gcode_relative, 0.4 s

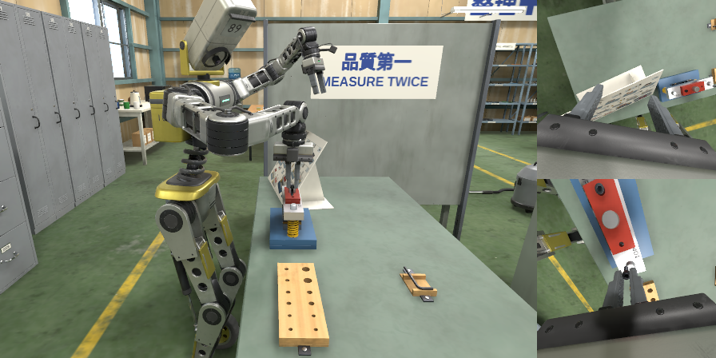R 362 -175 194, -1 0 -100, 100 4 -1, 11. L 415 254 438, 28 -9 -96, -29 -96 1, 74. Base. Camera 463 -1130 509, -17 94 -30, 98 18 0

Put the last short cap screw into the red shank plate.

T1 G91 G1 X-3.0 Y31.6 Z-4.6 A0.1 B-0.1 C5.8 S0.0
